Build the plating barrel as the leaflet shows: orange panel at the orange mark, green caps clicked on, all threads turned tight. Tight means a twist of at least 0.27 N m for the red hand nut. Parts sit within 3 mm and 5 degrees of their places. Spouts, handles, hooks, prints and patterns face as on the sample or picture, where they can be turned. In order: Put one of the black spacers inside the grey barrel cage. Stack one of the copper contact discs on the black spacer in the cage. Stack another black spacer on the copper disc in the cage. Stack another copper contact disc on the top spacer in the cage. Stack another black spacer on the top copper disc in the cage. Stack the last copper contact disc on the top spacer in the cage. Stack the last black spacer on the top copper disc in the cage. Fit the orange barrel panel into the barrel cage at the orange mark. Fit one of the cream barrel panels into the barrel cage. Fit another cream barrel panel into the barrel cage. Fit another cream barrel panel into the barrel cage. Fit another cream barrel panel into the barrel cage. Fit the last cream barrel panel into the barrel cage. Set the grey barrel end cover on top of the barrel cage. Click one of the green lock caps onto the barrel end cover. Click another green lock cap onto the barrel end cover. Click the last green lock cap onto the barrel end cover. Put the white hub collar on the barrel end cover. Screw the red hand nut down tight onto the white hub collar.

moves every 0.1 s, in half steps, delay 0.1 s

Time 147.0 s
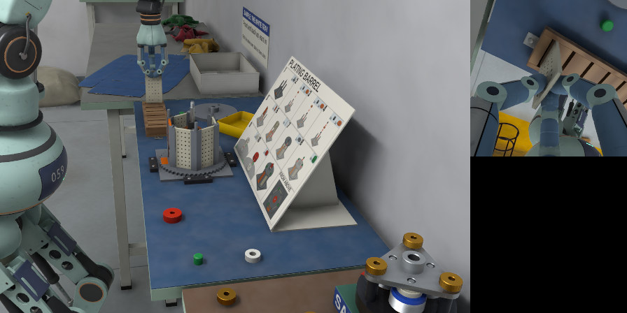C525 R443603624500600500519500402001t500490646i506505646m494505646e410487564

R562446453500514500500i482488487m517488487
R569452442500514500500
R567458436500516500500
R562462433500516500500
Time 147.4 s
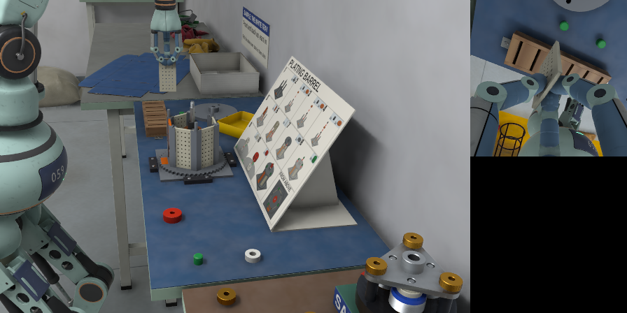C525 R457593612500600501507501400001t500490646i506505646m494505646e410484555

R559464428497516500500
R555466423497516500500
R552466418500516500500
R548468416500514500500
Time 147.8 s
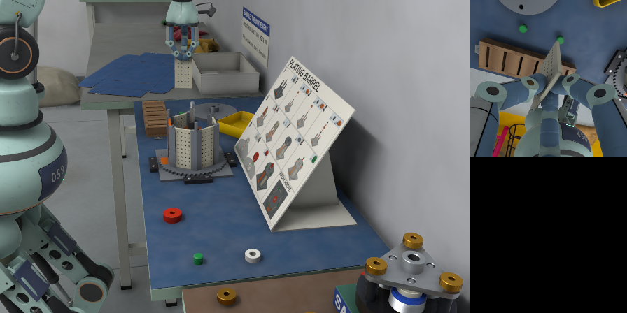C525 R468586598500600501497501400001t500490646i506505646m494505646e410482548

R543470412499514498500
R537474411497516500500
R532476408497516500500
R525478405499516498500
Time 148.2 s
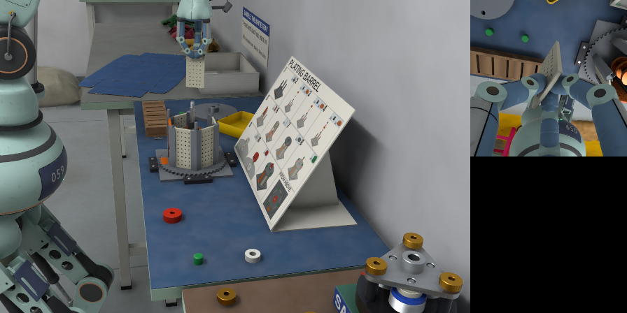C525 R477579579500600501485501401001t500490646i506505646m494505646e408480541

R520482402500516500500
R514486401498516501500
R510494404497514500500
R505512418497512500500
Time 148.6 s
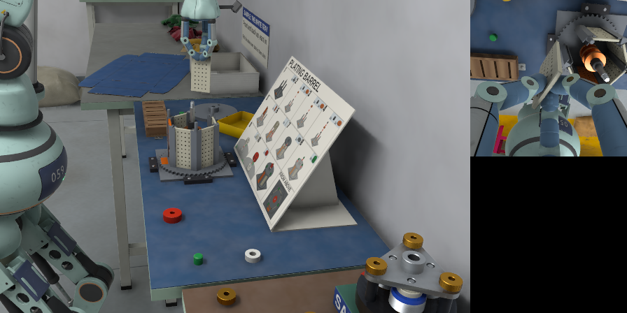C525 R481576557500600501473501404001t500490646i506505646m494505646e405478535

R499528434497510500500
R499534464
R499528488
R500516500500500500500
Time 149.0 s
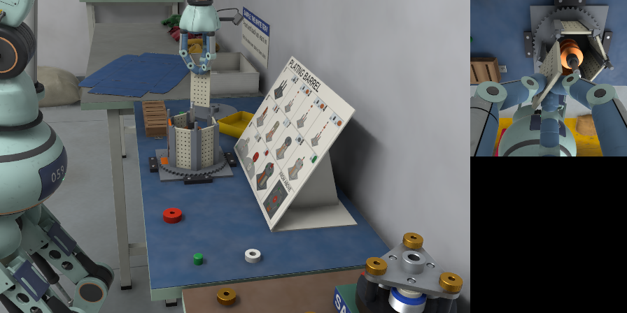C525 R481582546500600500468500405001t500490646i506505646m494505646e406479532

hold
hold
hold
R499508498503500498500
R498514497506498495500
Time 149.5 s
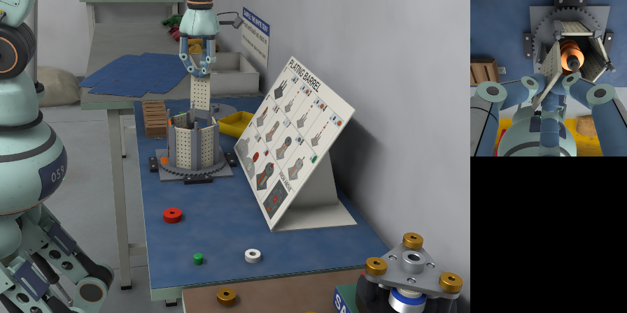C525 R481583546500600501468501405001t500490646i506505646m494505646e406479532

R499518498506498495500
R500522500
R500534500
R501548502
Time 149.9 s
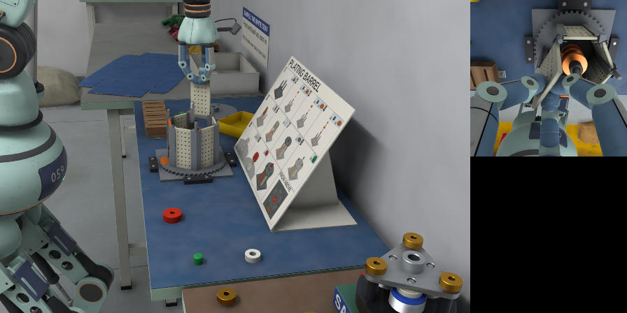C525 R481588545503600504469505405001t500490646i506505646m494505646e406479532

R500564500
R500572500
R500572500
R500568500
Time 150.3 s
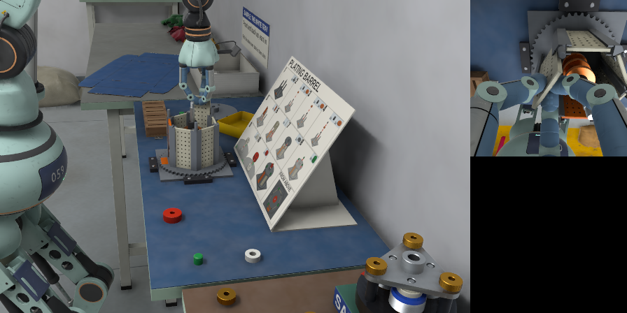C525 R481602545502600504469505405001t500490646i506505646m494505646e413482533

R500550500
R500532500
R500514500
hold
